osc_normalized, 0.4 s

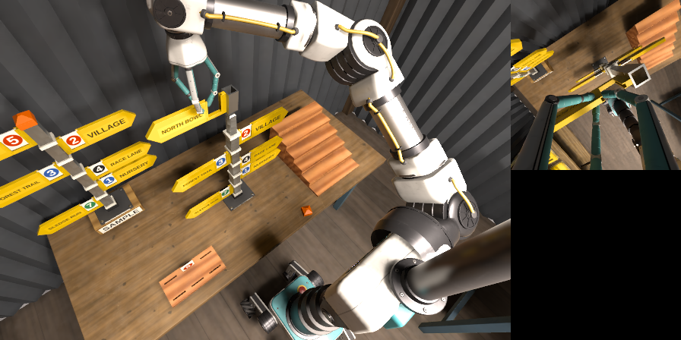R 586 72 609, -1 -5 -100, -86 -51 3, 13, tips 0 -9 199, 15 9 199, -11 6 199. Base. Camera 102 274 1104, 41 -34 -84, -60 -80 3

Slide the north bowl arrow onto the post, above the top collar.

[0.011, 0.001, -0.130, -0.014, -0.007, -0.014, 1.00, -0.006, -0.001, 0.000, 0.000, 0.000, 0.000, 0.000, 0.000, 0.000, 0.000, 0.000, 0.000]
